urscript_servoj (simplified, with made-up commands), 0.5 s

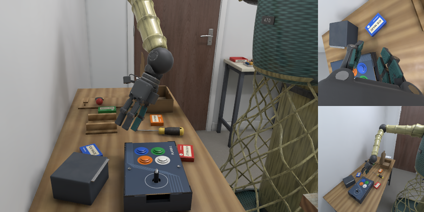R joints 99 22 49 112 -139 -51 -15, 718 14 122, 52 14 -85, -62 -62 -48, 50. Torso joints 817. Base. Camera 894 747 495, -33 -86 -38, -94 35 3
servoj([1.7206, 0.3922, 0.8586, 1.9623, -2.4243, -0.8942, -0.2672])
rq_move(141)
set_torso([0.817])
set_base([0.000, 0.000, 0.0000])

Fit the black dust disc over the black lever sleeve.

servoj([1.6834, 0.6333, 0.9139, 1.9597, -2.2374, -0.8761, -0.0332])
set_base([0.000, 0.000, -0.0003])
